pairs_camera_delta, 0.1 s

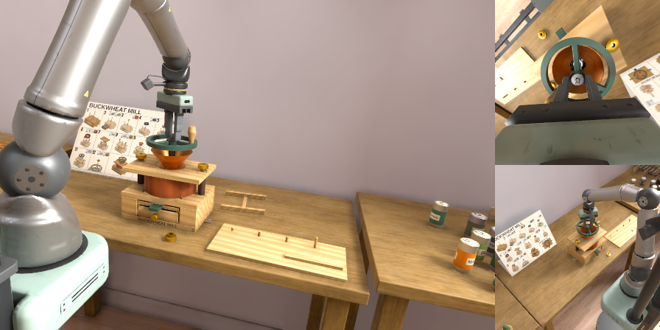R -219 -88 1033, -11 95 28, -74 -27 62, 31. Base. Camera 499, 10 -95 -30

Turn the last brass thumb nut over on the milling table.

position x=+2 y=-13 z=-5 grip=+7
